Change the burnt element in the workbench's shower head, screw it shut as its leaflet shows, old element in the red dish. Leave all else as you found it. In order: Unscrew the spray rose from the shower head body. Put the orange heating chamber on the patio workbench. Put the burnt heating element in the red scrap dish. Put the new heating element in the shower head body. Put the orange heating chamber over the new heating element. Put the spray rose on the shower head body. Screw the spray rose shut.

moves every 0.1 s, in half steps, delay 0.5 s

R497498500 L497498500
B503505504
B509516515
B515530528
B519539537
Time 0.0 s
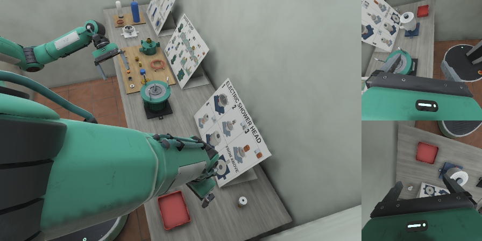C554 R510655294499600501433499574110e469526254 L429664430542565437409533475110e319660451

B520540538
B517533531
R499500487 B511520519
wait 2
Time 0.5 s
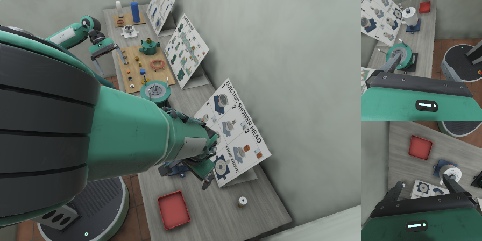C554 R510656317499600501428498569110e471526275 L419664447546566440411533468110e307660460

hold
hold
hold
hold
hold
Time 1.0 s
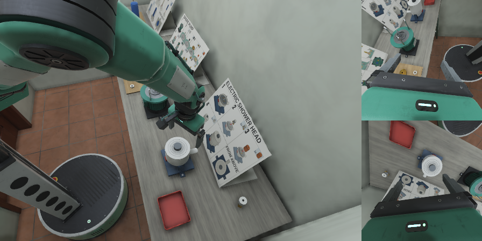C554 R507655338499600500423499564110e471526292 L408663462550565443413534463110e297660468

hold
hold
hold
hold
R494498503
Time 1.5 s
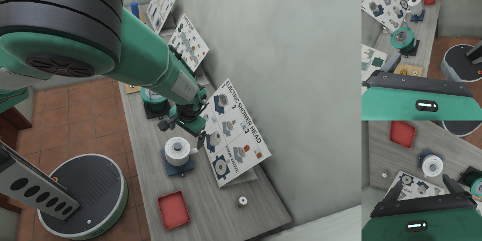C554 R507655339499600500423499564110e472526293 L408664463550565443413533463110e297660468

R491502502501502501500
R486510502503504503500e507516493
R480516505503506503500e510524488
R476522509503508506500e512530484
R468526513504510507500e514538482
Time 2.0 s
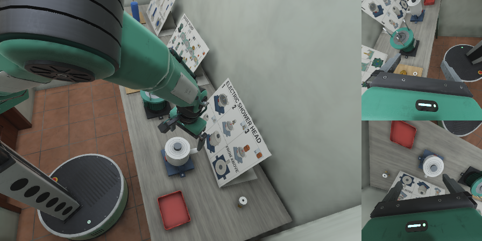C554 R507655338499600500423499564110e472526293 L408664462550566443413533463110e297660468

R463532515505512509500e514542479
R457534521507514510500e514552474
R452538522508516512500e514562468
R448540523508518512500e513568467
R444542527509518513500e511574465
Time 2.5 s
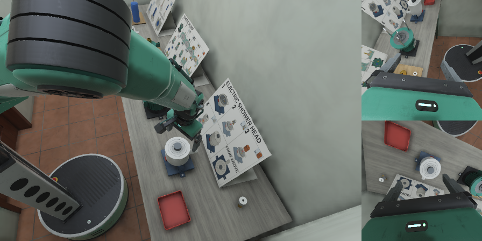C554 R502661340494600503428494569110e474532289 L408664462550566443413533463110e297660468

R438542533509520513500e509582462
R435540535511524515500e504588463
R433536540511526515500e498594459
R430534542511528517500e492604459
R430530545511530517500
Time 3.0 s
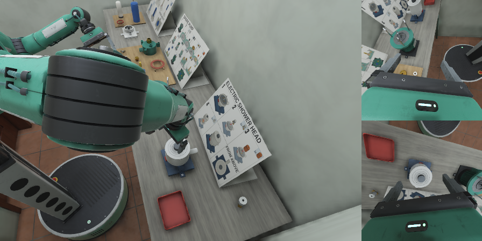C554 R490671347485598512440481578110e477548281 L408664462550566443413533463110e298660468

R431526547511532517500
R431522549511534517500
R433516551512534519500e463616466
R437510552512536519500e456616470
R441506551510540520500e449614474
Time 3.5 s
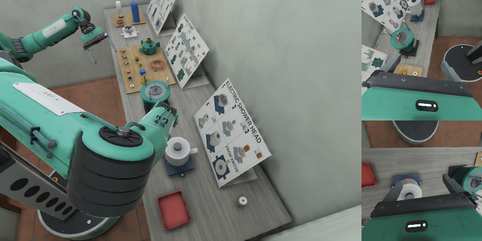C554 R472682358475593525465467588110e476572271 L408664462550566443413533463110e297660468

R447500552512542522500e442612478
R451496550512542522500e434608482
R455492549510544523500e428606487
R463488545510544523500e424600494
R468486543510546523500e418594496
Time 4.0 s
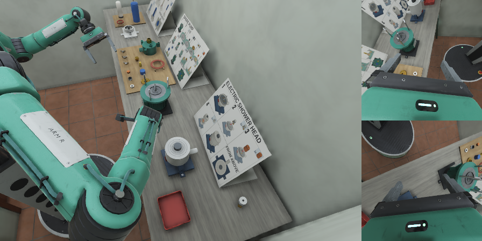C554 R455686373470584545507455589110e466602263 L408664462550566443413533463110e298660468

R476484539509546524500e415588502
R480482535509546524500e413582509
R487482531509546524500e413576512
R490480525507546526500e413568515
R496482520506544524500e413562517
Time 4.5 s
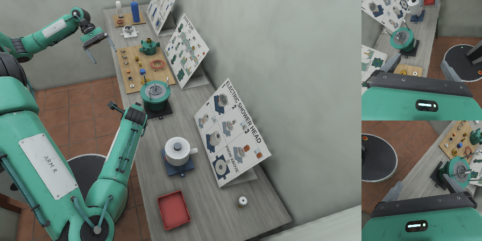C554 R446684384475574562547453575110e446628259 L408664462550566443413533463110e298660468

R499482514508542523500e413554520
R500484511508542523500
R503486506506540524500
R506486503506538521500
R507488502505536520500
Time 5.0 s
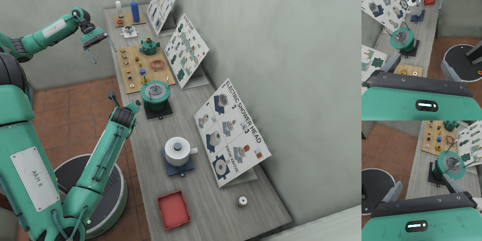C554 R444679392488565575582465544110e423648262 L408664462550566443413533463110e298660468

R507490499506532519500
R504492496505528517500
R503494494504526516500
R505494493504524513500
R503494494504520510500
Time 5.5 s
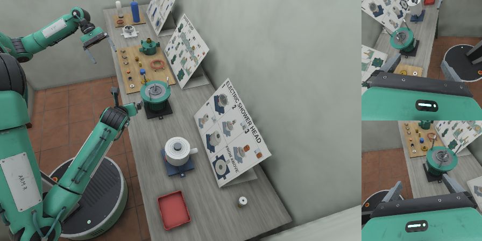C554 R445676394503560580598483509110e402658267 L408664462550565443413533463110e298660468

R503496494502514509500
R502498496501510507500
R502498496501506504500
R499498499501504501500
R499498499
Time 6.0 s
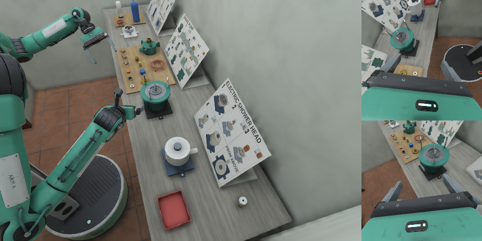C554 R447674392513557581599496486110e388662273 L408664462550565443413533463110e298660468

hold
hold
hold
hold
hold
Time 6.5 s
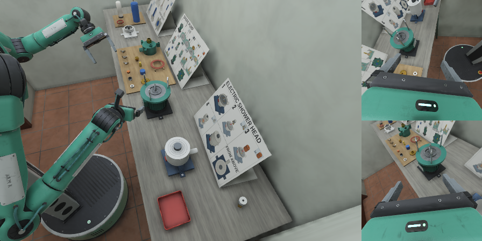C554 R447674392516557580598500480110e385662274 L408664462550565443413533463110e298660468

R496498498
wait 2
R499498499
hold
B500500499
B502499492
B505496480
B507492466
B509489454
B512486443
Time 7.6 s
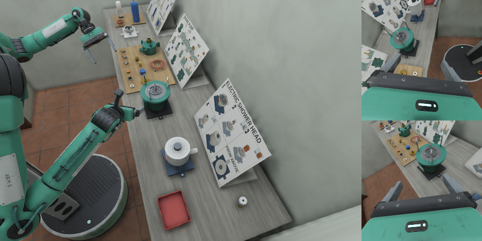C554 R447674392516557580598500480110e385662274 L408664462550565443413533463110e298660468

B514484434
B515483428
B515483425
B515482424
B515482425
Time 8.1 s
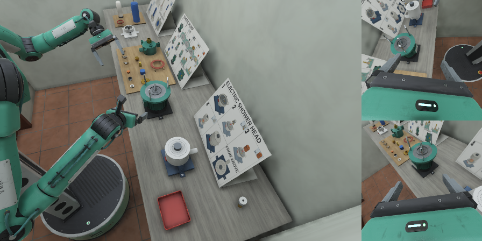C554 R457674377527557577594500467110e380662269 L428664452542565437409533475110e320660472

B514483429
B513485436
B511487446
B509490457
B506493469
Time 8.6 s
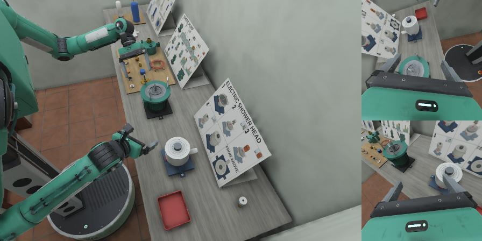C554 R470674342547557567582500443110e366662259 L463664422523565428406533501110e364660472

B503497483
hold
hold
hold
hold
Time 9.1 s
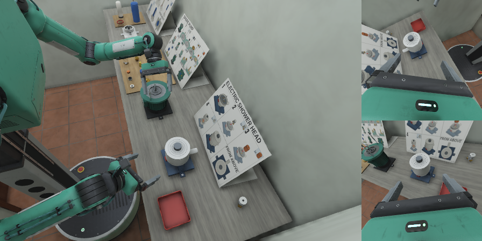C554 R474674318558557558571500429110e356662255 L481664398509566425407533517110e393660464

hold
hold
hold
hold
R504506496500496500489 L502502493503504497497
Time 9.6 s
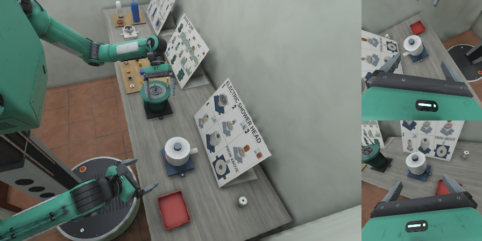C554 R473674316559557557569500428110e355662255 L482664396508565425408533519110e394660464

R516514491500490500466 L505506482507508490488
R529524481500478500500 L513510464515518481500
R535530476500470500500 L521514449524530473488
R534526477500476500500 L527520432534546463500
R523518484500484500500 L529522425543560455488e586470467
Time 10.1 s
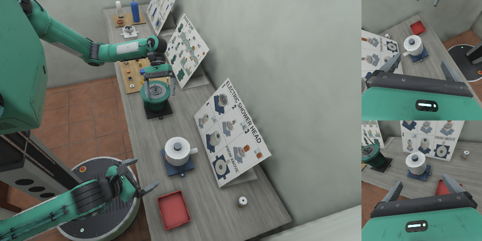C554 R474674316558557558570500429105e356662254 L482664396508566425408534520107e395660464

R507506493 L529522428547570454500e594462460
L524522432547576460489e598452456
L526522433547580465500e599446448
L527524435547584471497e596442439
L528528430543584479500e591438425
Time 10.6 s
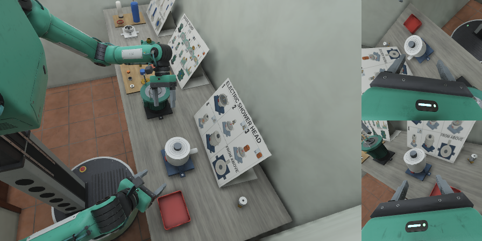C554 R482681311545557568583500444076e371659239 L489670379505583445440547565074e410656458

L527530432542582486500e583440413
L522532442536568492500
L516534458526552495500
L508528476516534499500
L500520492508518500500
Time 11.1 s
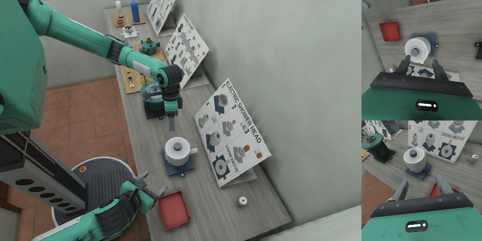C554 R482681311545557568583500444076e371659239 L496677363502598478508522597060e435641443

L499510499503508500500
hold
L497498500
hold
hold
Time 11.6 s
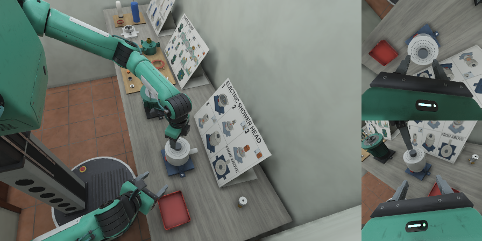C554 R482681311545557568583500444076e371659239 L501685353500600500550500587060e446633427

hold
L496498504
L494496503
hold
hold
hold
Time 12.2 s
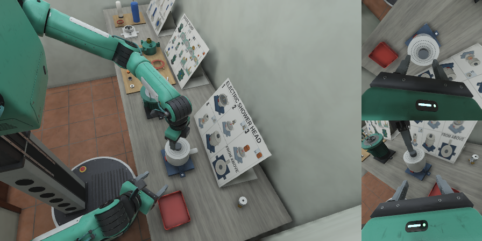C554 R482681311545557568583500444076e371659239 L501685352500600500551500586060e446633427

L500510503500500500497
L501522507500500500492
L501538507
L503548506e486520491
L500544503
L499532501
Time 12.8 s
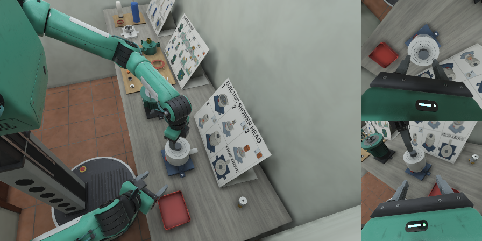C554 R482681311545557568583500444076e371659239 L500685352500600500551500586060e445633427

L496516501
L497504503
hold
L499496501499500499460
L499498501499500499460
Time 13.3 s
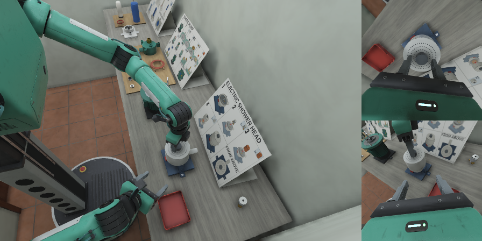C554 R482681311545557568583500444076e371659239 L501696354499600500551500586052e443637426

L499498501500500500460
L497498503500500500467
L499498501500492500500
L499498501500452500500
L499498501500410500500e485524484
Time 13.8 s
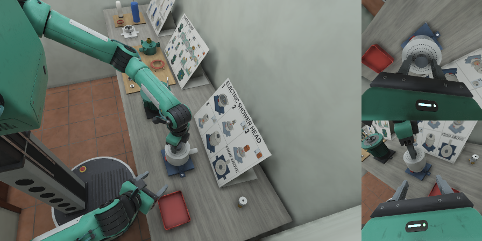C554 R482681311545557568583500444076e371659239 L501697354500600500551500586038e443637426

L497498503500390500500
L497498503500386500500e477530478
L497498503499386501500
L497498503499386501500e489514485
L497498503499388501500e498506491
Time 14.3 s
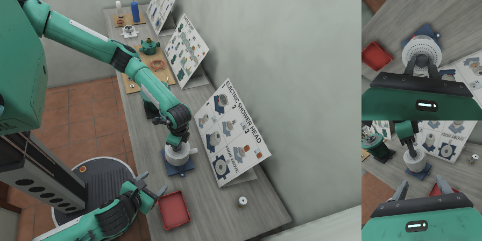C554 R482681311545557568583500444076e371659239 L501697354500600500530500595033e441639425

L497498503499388501500e500502494
L497498503499388501500e506496500
L497498503500388503500e503498497
L497498503500386503500e502500496
L497498503500386503500e503498497
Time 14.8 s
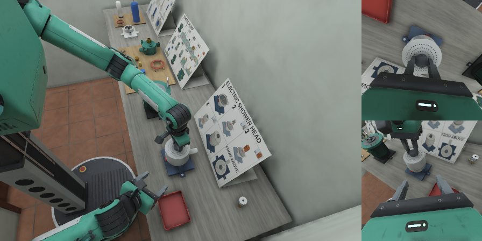C554 R482681311546557568583500444076e371659239 L501697353500600500432500574033e437645421

L497498503500388503500e503496497
L497498503500388503500e503496497
L497498503500388503500e503496497
L497498503500388503500e500500494
L497498503499386501500e502498496
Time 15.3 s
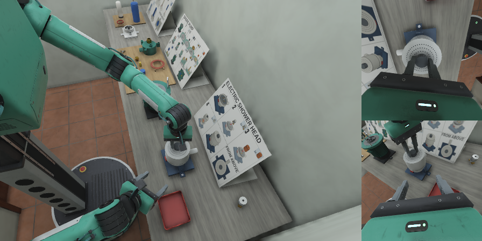C554 R482681311545557568583500444076e371659239 L501697353501600500405501468033e437645421

L497498503499386501500e504494502
L497498503499388501500e501498499
L497498503499388501500e501500499
L497498503499388501500e500502497
L497498503499388501500e499500499
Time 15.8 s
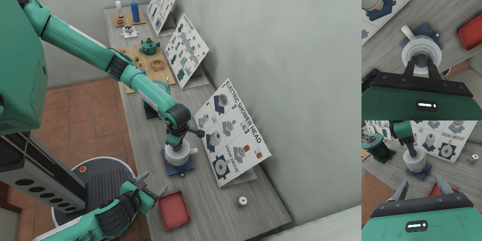C554 R482681311545557568583500444076e371659239 L501697353501600501469501405033e437645421

L497498503499386501500e503496503
L497498503499386501500e500498500
L497498503499388501500e499500499
L497498503500396500515
L497498503500434500500
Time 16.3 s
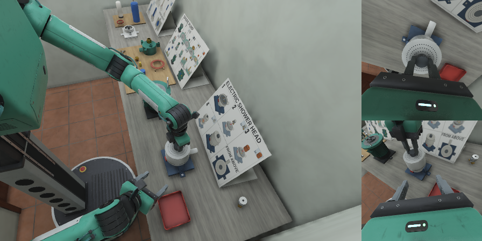C554 R482681311545557568583500444076e371659239 L501697354500600501567500425033e437645421

L497498503500474500500
hold
L497498500
hold
hold
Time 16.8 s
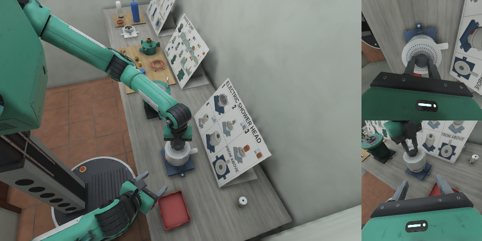C554 R482681311545557568583500444076e371659239 L501697354500600500599500514046e436646420

hold
L499498501500548500500
L499498501499594499500
L499498501499612499500
L496498501500612500500
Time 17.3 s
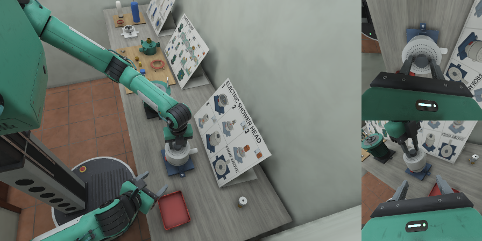C554 R482681311545557568583500444076e371659239 L501697354500600500598500519048e436646420

L496498501500612500500
L497496500500612500500
L497496500499614499500
L499498501499614499500
L497498503500612500500
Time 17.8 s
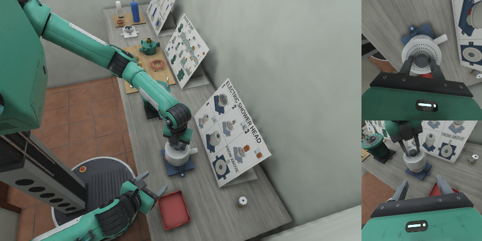C554 R482681311545557568583500444076e371659239 L501697354500600500585500447048e441640424

L499498501500612500500e514478503
L497498500499612499500
L497498500499612499500
L497496503500614500500
L497498503500614500500
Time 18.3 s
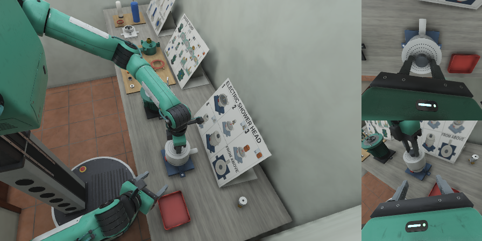C554 R482681311545557568583500444076e371659239 L501697354500600500497500400048e446632428

L497498500500612500500
L497498500499612499500
L497496500499614499500
L497496503500614500500
L497498503500612500500e507486496
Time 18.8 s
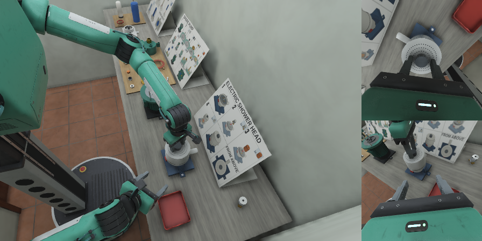C554 R482681311545557568583500444076e371659239 L501697354500600500412500453048e450625429

L499498501500612500500
L499498501500612500500
L497498500500606500500
L497498500499566499500
L496498501500524500500
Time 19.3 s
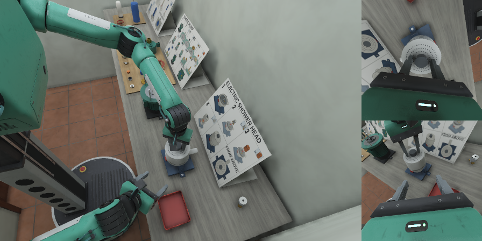C554 R482681311545557568583500444076e371659239 L501697354500600500415500552048e453619430

L497498503500504500500
L499498501500500500460
L499498501500500500460
L497498500500500500460
L497498500499500499490
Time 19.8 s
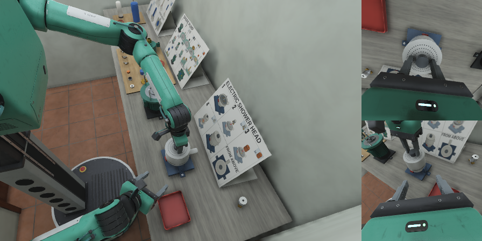C554 R482681311545557568583500444076e371659239 L501697354500600500470500595048e454616429

L497498500499492499490
L497498500500454500490
L497498500499412501500
L497498500499390501500
L497498500500386500500
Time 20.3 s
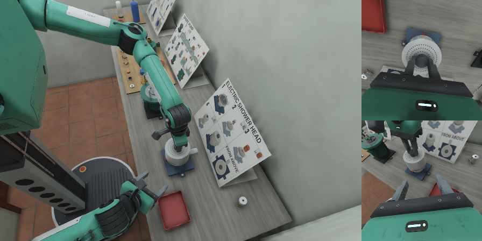C554 R482681311545557568583500444076e371659239 L501697354500600500470500595033e454616429

L497498500500388500500e487526498
L496498501499388501500
L496498501499386501500
L496498501499386501500
L496498501499388501500
